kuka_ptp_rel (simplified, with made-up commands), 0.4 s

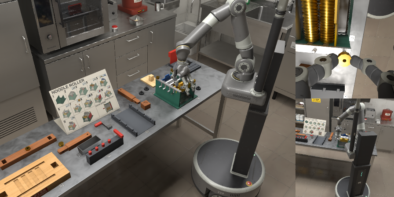R joints -3 14 28 123 -23 53 -138, 436 198 1042, 0 0 -100, -94 35 0, 18, tips 0 -22 175, 30 95 176, 0 19 176, -30 96 176. Torso joints 816. Base. Camera 1 1775 2115, 32 -74 -59, -92 -40 1

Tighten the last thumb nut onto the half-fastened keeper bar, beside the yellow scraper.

PTP_REL {A1 -0.23, A2 1.00, A3 -0.25, A4 0.43, A5 -0.34, A6 -1.54, A7 1.05}
GRIP(3.4)
